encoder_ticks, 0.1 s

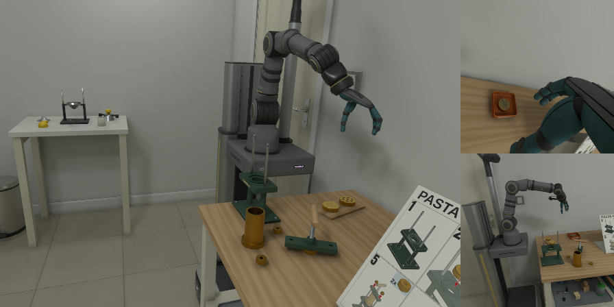R joints 10 8 9 96 35 52 -64, 511 80 316, 5 3 -100, 69 72 6, 69, tips 12 -2 105, 20 80 106, 5 80 105. Torso joints 541. Base. Camera 1234 -544 503, -90 31 -30, 31 95 5
2163,2137,2151,3137,2446,2643,1322,69,12,-2,105,20,80,106,5,80,105,541,0,0,2048

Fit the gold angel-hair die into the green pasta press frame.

2184,2153,2171,3253,2524,2626,1101,69,12,-1,105,20,80,106,5,80,105,541,0,0,2048
